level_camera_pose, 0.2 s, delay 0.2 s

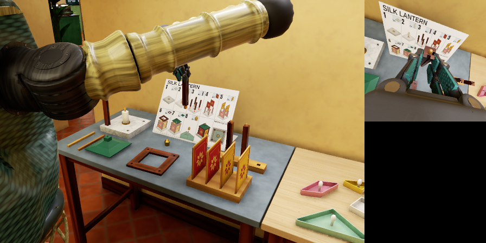R 7 352 1292, 30 80 52, 87 -1 -49, 21. Base. Camera 718, 0 41 91, 100 0 0
R502588573530580552587499451021 B500500500

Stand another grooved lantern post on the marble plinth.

R481591587530580553587500451000
